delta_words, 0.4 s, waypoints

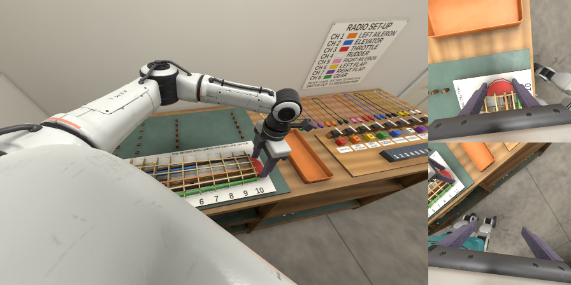R 335 212 -29, -1 100 1, 83 1 -56, 128. L 167 452 286, 0 100 1, 18 1 -98, 71. Base. Head 34 49. Camera 503, 0 75 66, 100 0 0

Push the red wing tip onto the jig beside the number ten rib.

R right 0 L right 1 away 1 open 14 B500500500
